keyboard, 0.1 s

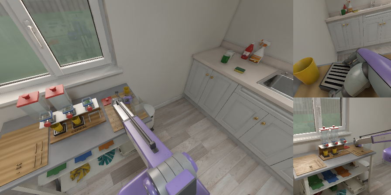R -181 850 848, -13 64 75, 99 0 17, 45, tips 15 2 123, 16 92 122, 7 32 78, -8 29 71, -16 30 61. Base. Camera 874, 0 71 71, 100 0 0

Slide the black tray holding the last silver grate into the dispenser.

> r1 x15 middle 0 0 -1 ring 0 0 -1 little 0 1 -1
